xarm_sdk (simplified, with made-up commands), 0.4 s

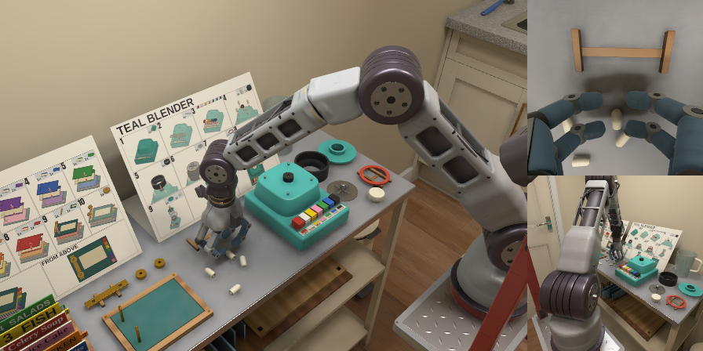R 800 367 22, 0 0 -100, 3 -100 0, 23, tips 19 -20 130, 18 19 131, -18 19 131, -18 -19 130. Base. Camera 139 881 924, 56 -54 -63, -68 -73 2
arm.set_servo_cartesian([800.1, 366.9, 21.5, -179.9, -0.1, 1.7])
arm.set_gripper_position(155)
arm.move_thumb(18.5, -19.8, 130.4)
arm.move_index(18.4, 19.2, 130.7)
arm.move_middle(-18.4, 19.3, 130.6)
arm.move_ring(-18.4, -19.3, 130.2)
base.move(0.0, 0.0, 0.0)

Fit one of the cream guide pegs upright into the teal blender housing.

arm.set_servo_cartesian([799.8, 365.5, -0.9, -179.9, -0.1, 1.2])
arm.move_thumb(18.5, -19.8, 129.7)
arm.move_index(18.4, 19.5, 130.8)
arm.move_middle(-18.4, 19.6, 130.8)
arm.move_ring(-18.4, -19.6, 130.3)
base.move(0.1, 0.0, 0.0)
